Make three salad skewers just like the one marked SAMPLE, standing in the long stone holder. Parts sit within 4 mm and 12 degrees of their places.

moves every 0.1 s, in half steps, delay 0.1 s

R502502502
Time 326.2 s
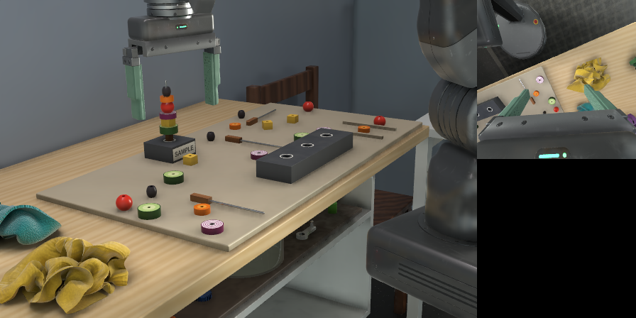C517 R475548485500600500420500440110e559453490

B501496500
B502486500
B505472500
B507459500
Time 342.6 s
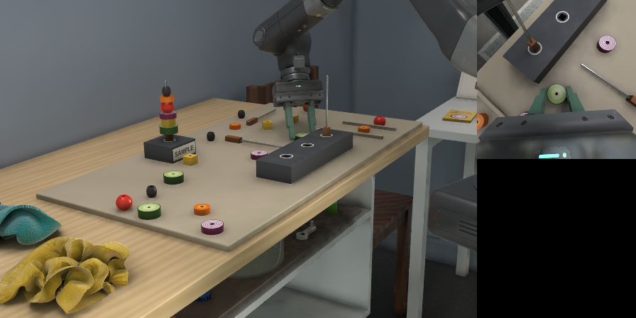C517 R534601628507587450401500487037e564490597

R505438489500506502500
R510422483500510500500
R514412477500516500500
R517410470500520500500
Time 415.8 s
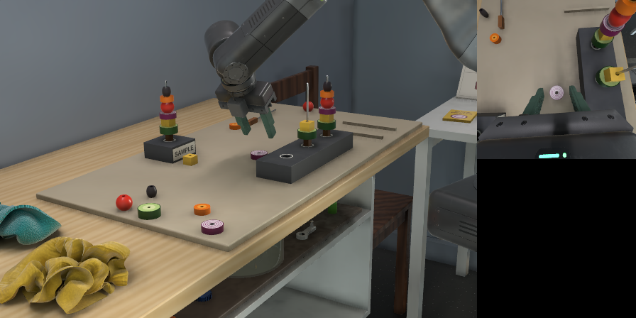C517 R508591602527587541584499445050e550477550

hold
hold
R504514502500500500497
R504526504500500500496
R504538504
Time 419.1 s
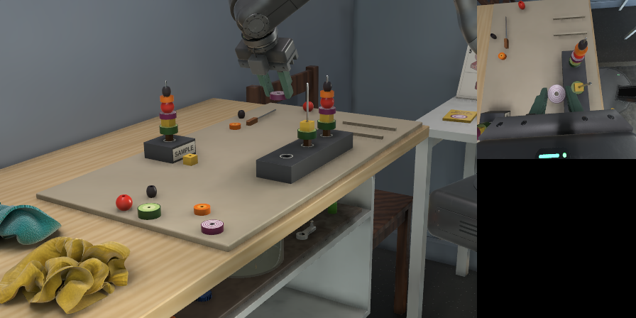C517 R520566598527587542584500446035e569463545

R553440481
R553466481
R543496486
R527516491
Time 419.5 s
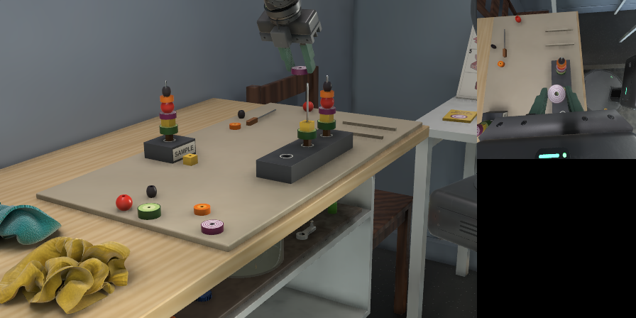C517 R531555593527587542584500446035e584456541

R514518497
R506512499
R502506500
hold
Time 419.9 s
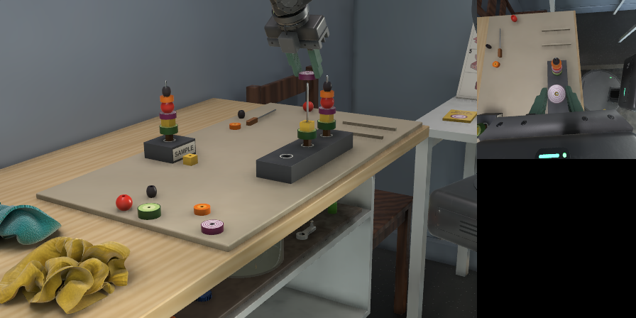C517 R533558593527587542584500446035e586455541

hold
hold
R502510500
R502518502
R502524502
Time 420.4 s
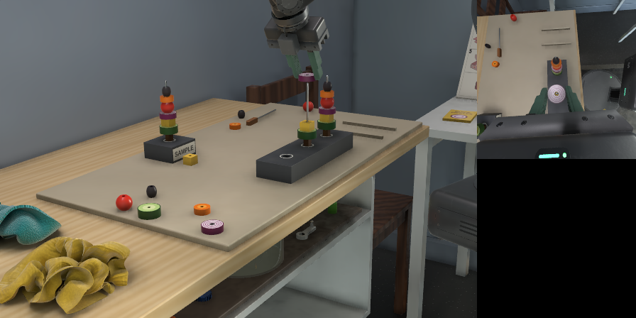C517 R533559592527587541584500446035e585455541

R502528500
R502542500
R502558500
R502566500
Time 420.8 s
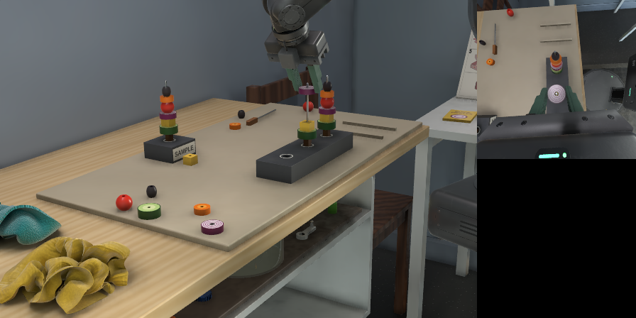C517 R533568593528587542584499446035e579458542

R500564500
R502550500
R502532500500498502513
R502516500
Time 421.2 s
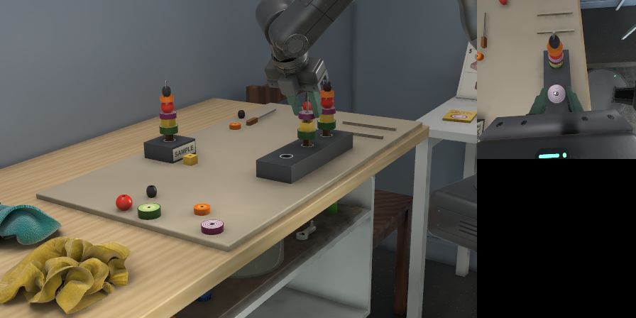C517 R533579593527587542584500446035e572461544

R504506500500500500500
hold
hold
hold
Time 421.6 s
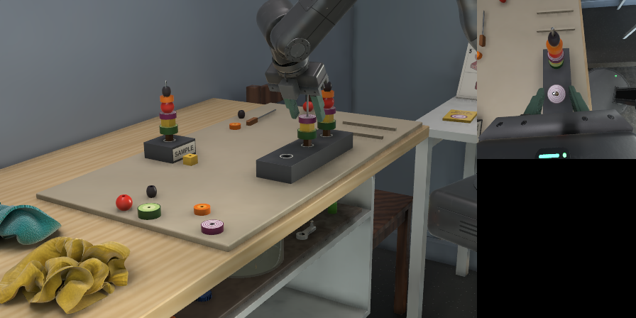C517 R533580593527587542584500446048e571462544

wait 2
R493490487
R488474475
R505452488
R527438512500500500496
R546440542
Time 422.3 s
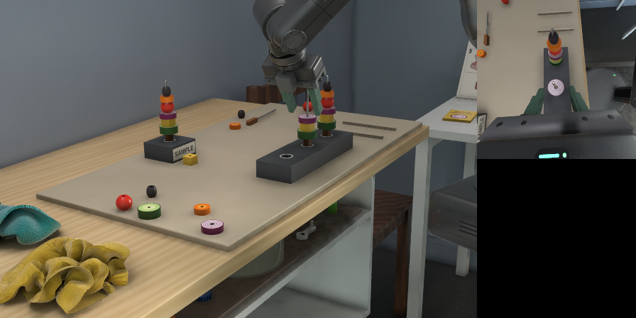C517 R532574590527587542584500446048e575460541

R554450565
R554464583
R549476594
R537490601
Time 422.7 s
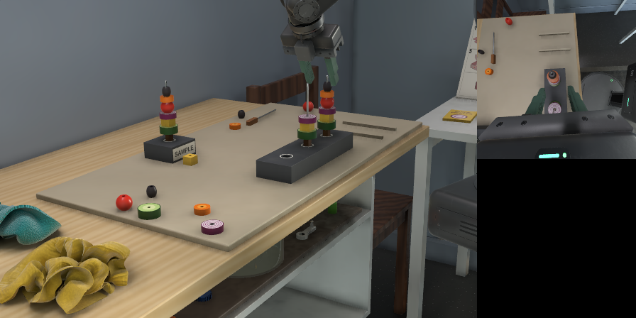C517 R543562602527587541584500446044e588455545

R526500604
R516512607
R508522608
R502532606
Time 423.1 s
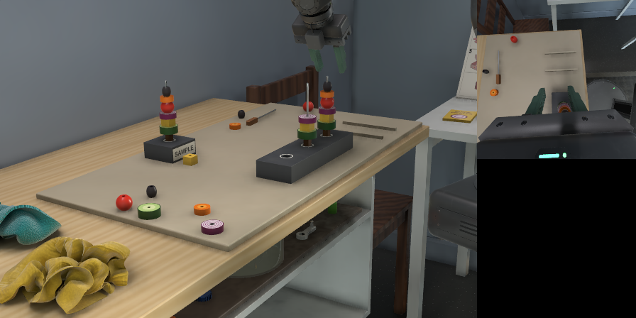C517 R549561625527587541584499446044e587456554

R497536603
R493540601
R491540601
R491540601
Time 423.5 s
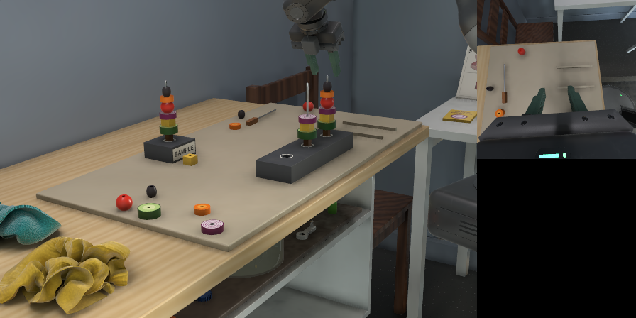C517 R549568647527587541584499446044e579463569

R491542601
R491542601
R491540601
R491540601
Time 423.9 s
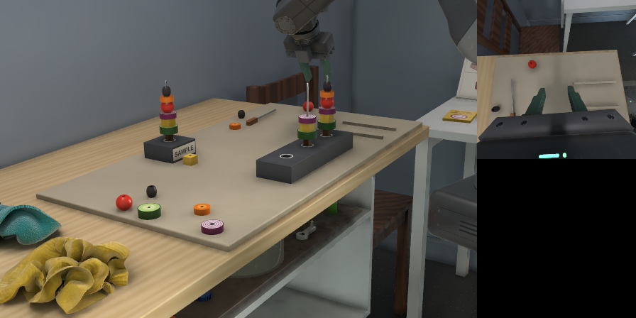C517 R548577670528587541584499446044e573475584

R491540597
R492538587
R493532575
R495530555
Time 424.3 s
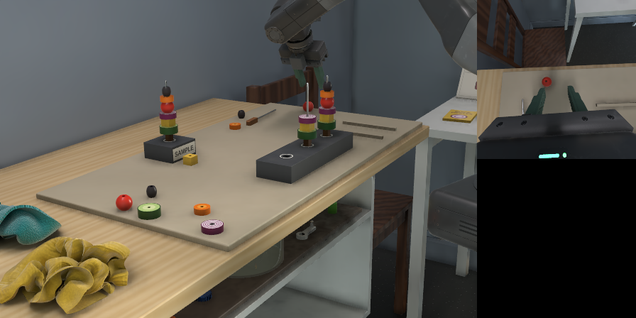C517 R546585691527587541584499446044e569488599

R495528535
R497522516
R501512506
R500506500
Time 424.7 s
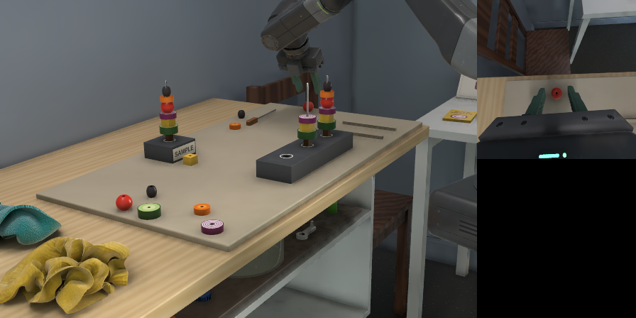C517 R546590700527587541584499446044e567496605

hold
hold
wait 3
R500500496
hold
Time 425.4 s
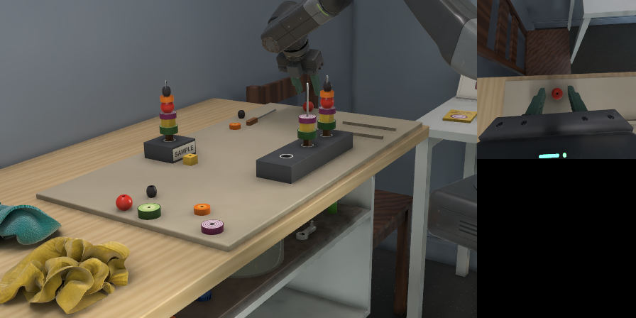C517 R545591700527587542584500446044e567497605

hold
hold
R502512498500500500497
R502526498500500500496
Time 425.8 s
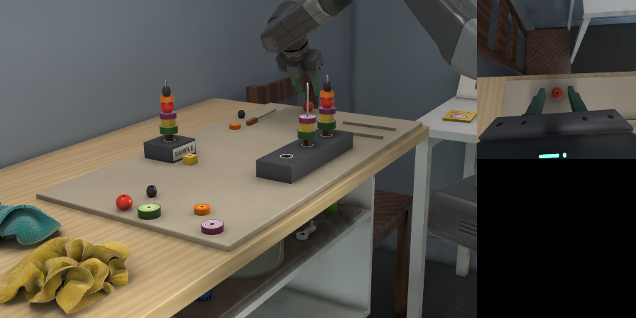C517 R545591700527587542584500446044e567497605

R502538500
R502542500
R500538498502500500497
R500524498
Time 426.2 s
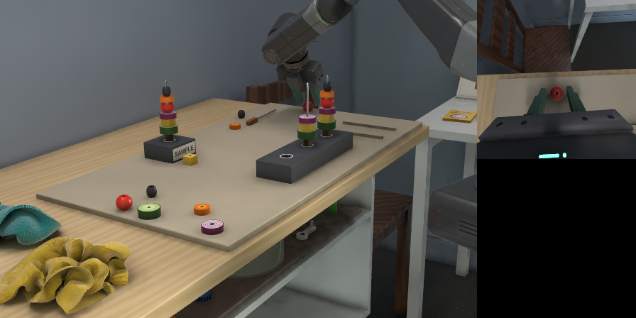C517 R545600700527587542584500446037e565501608

R502512496
R502504498
hold
R500502498500500500497
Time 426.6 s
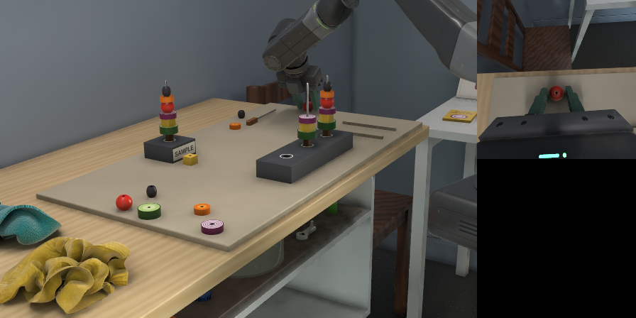C517 R545601700527586542584500446037e565502608

R502502498500500500496
hold
R502500500500500500497
hold
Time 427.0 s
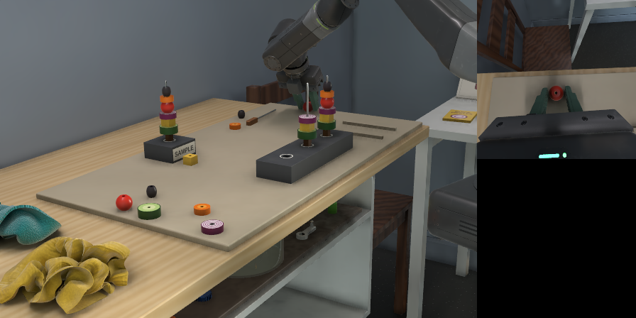C517 R545601700527586542584500446030e565502608

R500500498500500500497
hold
hold
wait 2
R502482496
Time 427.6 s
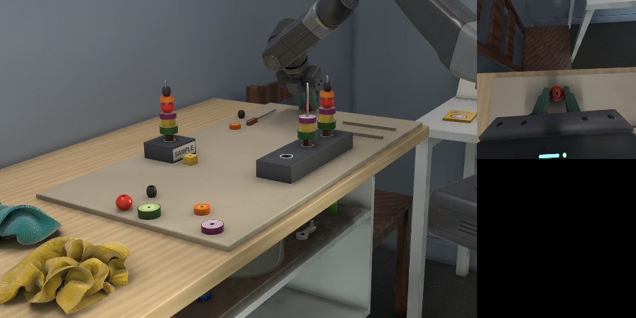C517 R545601700527587542584499446028e565502608

R501460488
R499446462
R494442436
R492446414
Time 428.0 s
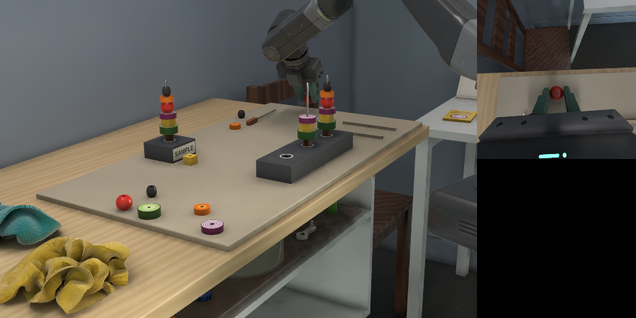C517 R545592695527587542584500446028e566492601

R491456404
R491462400
R491462400
R491462400
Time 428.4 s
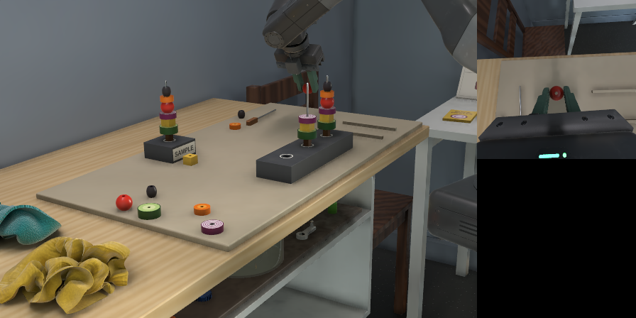C517 R542582674527586542584500446028e568478586

R493462398
R493462398
R491462400
R491464400
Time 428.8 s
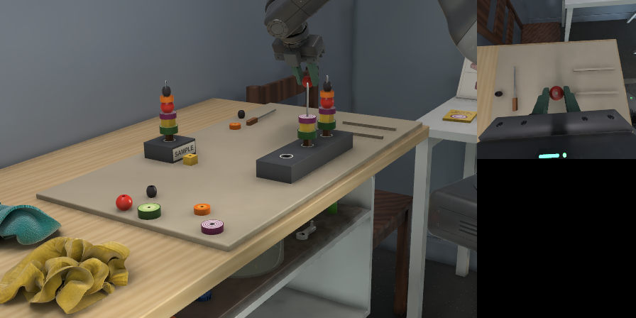C517 R540573652527586543584500446028e572468571

R491464400
R491462400
R491462398
R491462398
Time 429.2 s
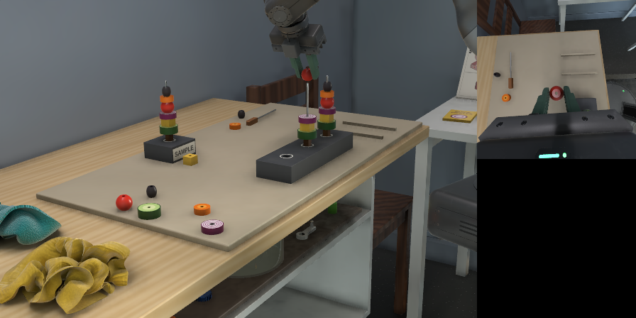C517 R538566633527586543584500446028e576462561

R491462400
R493466400
R491470400
R492480408
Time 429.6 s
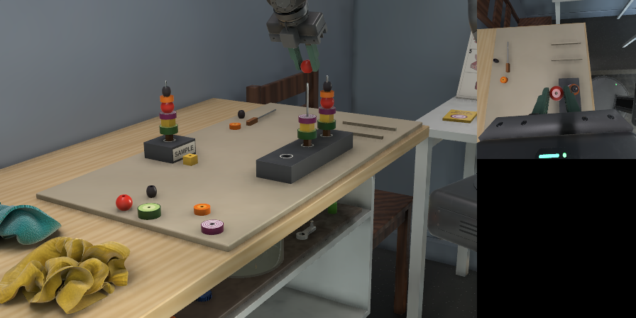C517 R535557611527586543584500446028e583457548

R493490422
R495506444
R497520464
R498520482
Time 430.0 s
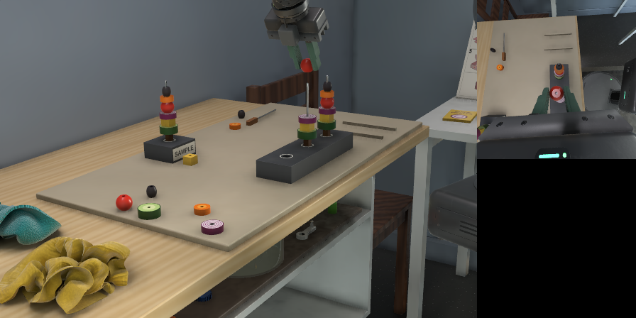C517 R533555594527586543584500446028e586455541

R501512494
R502506500
hold
hold
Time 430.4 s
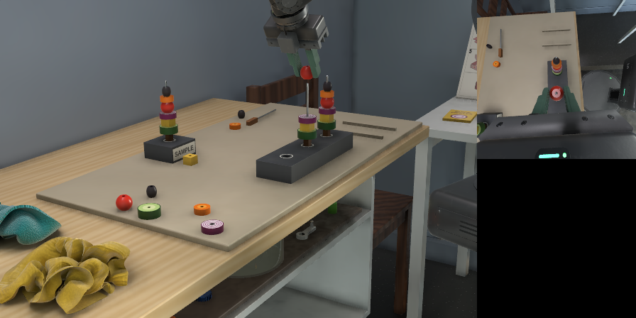C517 R533557592528586542584500446028e585455541

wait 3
R504502502
hold
R502502502
hold
hold
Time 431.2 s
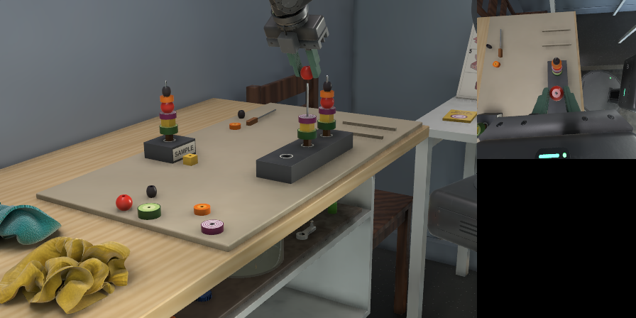C517 R533558592528586542584499446028e586455541

R502510500
R502522500
R502532500
R502540500
R502558500500500502500
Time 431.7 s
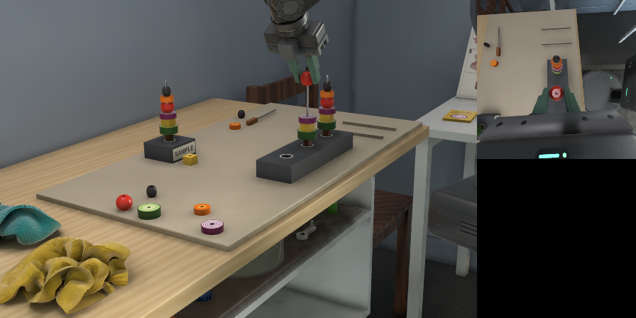C517 R533563592528586542584499446028e582457541

R502570500
R502560502
R502542502500500500513
R502522500
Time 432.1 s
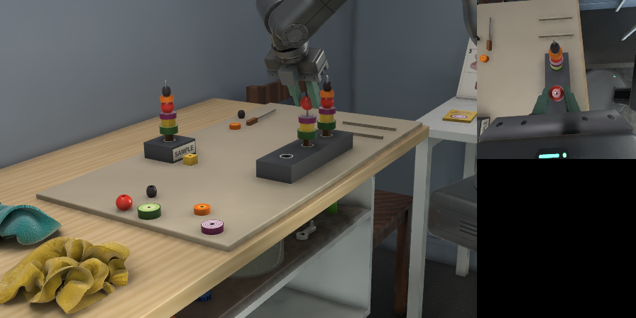C517 R533574593527586542584500446028e575460543

hold
hold
hold
hold
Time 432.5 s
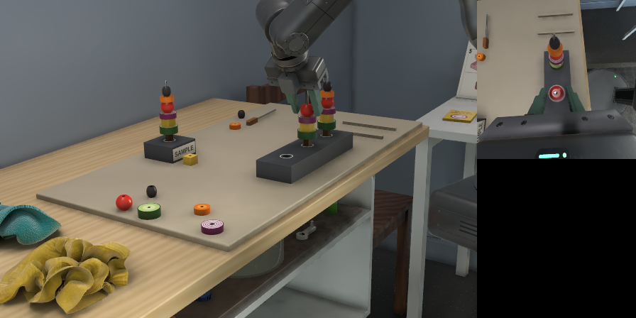C517 R533577592527586542584500446041e573461543

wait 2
R493490487
R480478476
R458468484
R440468503500500500503
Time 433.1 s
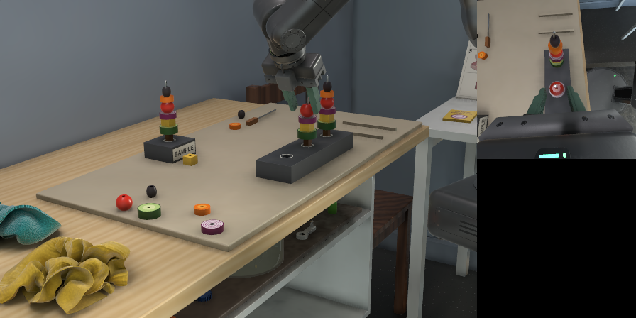C517 R531574590527586542584500446041e574460542

R433482538
R438496570
R448510587
R454518593
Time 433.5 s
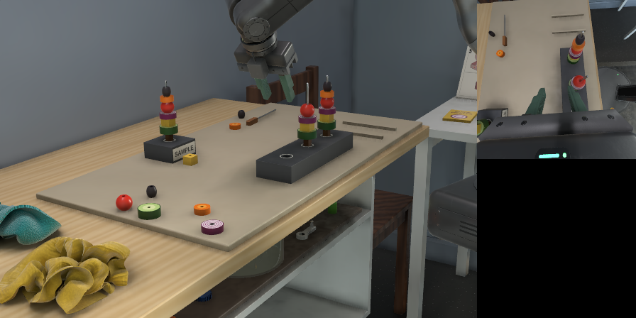C517 R517570597528587542584500446044e567464545

R461524596
R467528595
R471530595
R473530597
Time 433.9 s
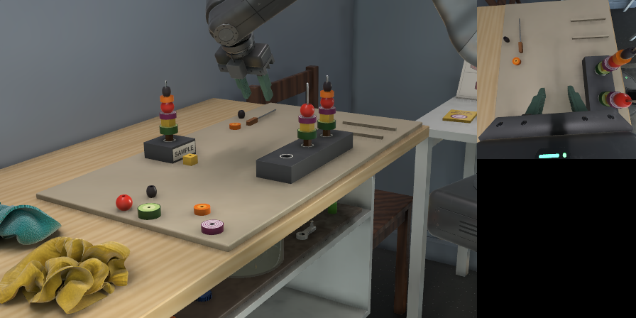C517 R507575621528587542584499446044e554476560

R475532599
R477534597
R477532595
R478532592
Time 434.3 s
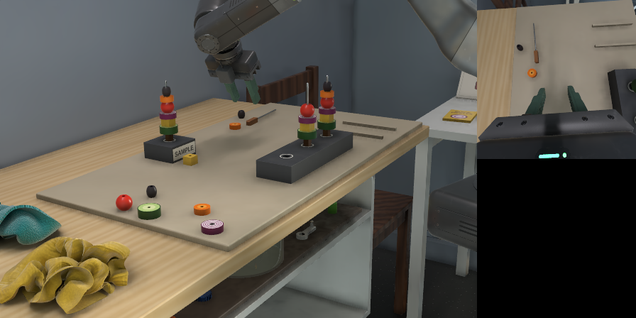C517 R502581640528587542584499446044e549485569

R482530584
R484526572
R489524551
R493524533
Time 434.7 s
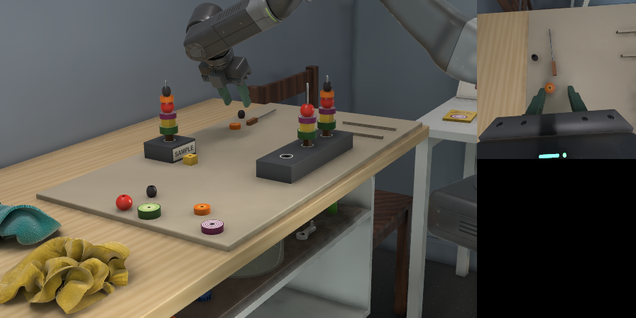C517 R497587658528587542584499446044e544498580

R497518514
R500510504
hold
hold
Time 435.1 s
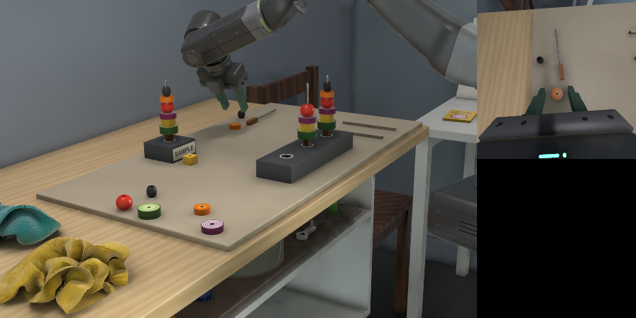C517 R496591663527587542584500446044e542503583

hold
hold
hold
R502500498
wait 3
R502512500500500500497
R502526500500500500496
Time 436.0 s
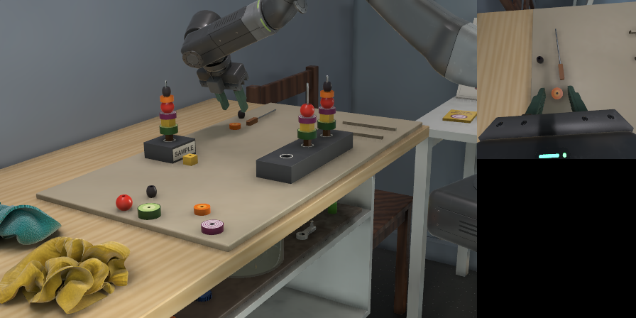C517 R496591662527587542584500446044e542503583

R502538500
R504542500
R502536500500500500497
R502524498
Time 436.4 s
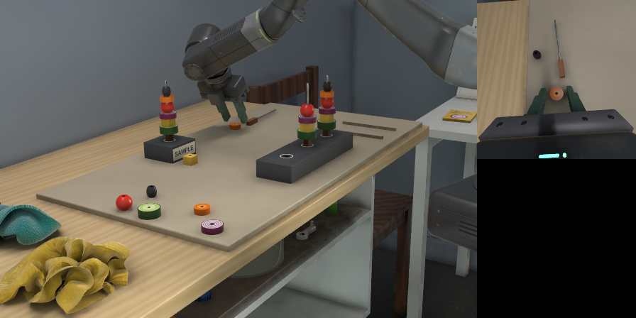C517 R496600663528586542584499446037e540507585

R502512498
hold
hold
R502500500500500502497
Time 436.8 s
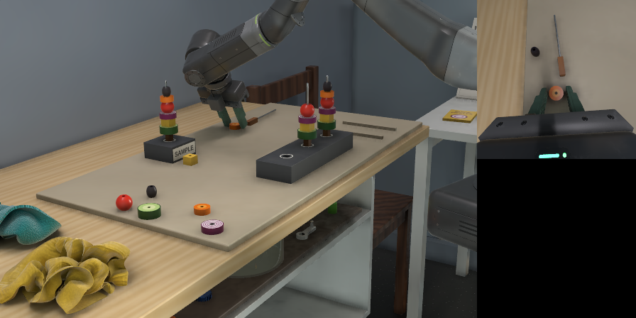C517 R496602662528586542584499446037e539508585

R502500500500500502496
hold
R502502500500500500497
hold
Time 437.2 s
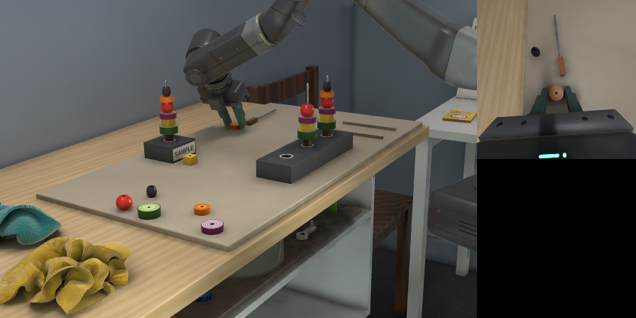C517 R496602662527587542584500446030e540508585

R502500500500500500497
hold
hold
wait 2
R504482498
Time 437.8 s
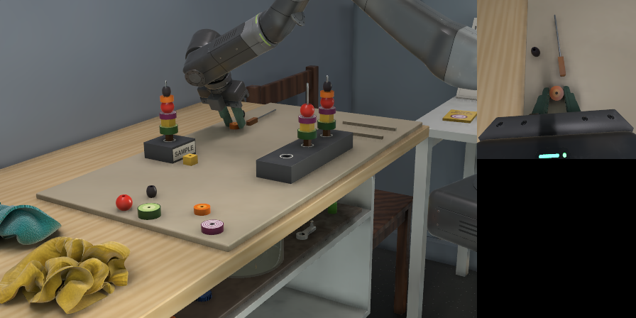C517 R496602662527587542584500446028e540508585

R507460491
R518442472
R530436451
R538438434
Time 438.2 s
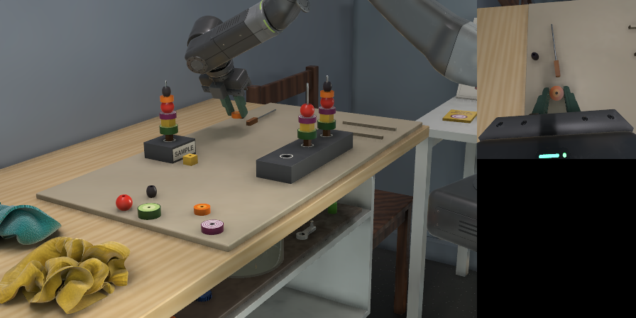C517 R498592658527587542584500446028e542501582

R543446424
R545450420
R547448419
R547448421
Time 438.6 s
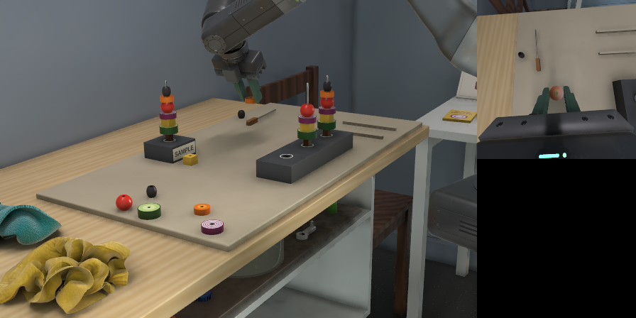C517 R507580642527587542584500446028e551484571

R547450419
R547450419
R547450419
R547450419
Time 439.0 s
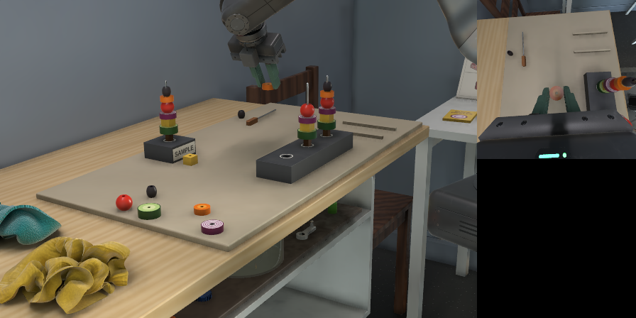C517 R517567622527586543584501446028e566467556

R547450419
R547454417
R547460417
R543474426
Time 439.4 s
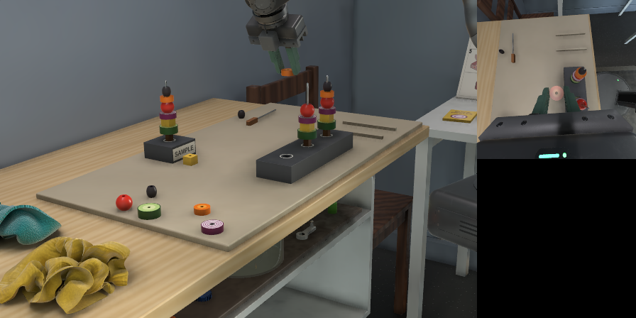C517 R526558606527587543584501446028e576460548

R538488434
R528504453
R517518470
R509520487
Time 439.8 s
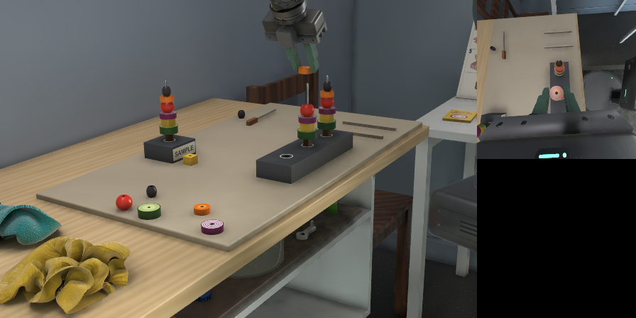C517 R533556593527586542584500446028e586455541

R504512496
R502506500
hold
hold
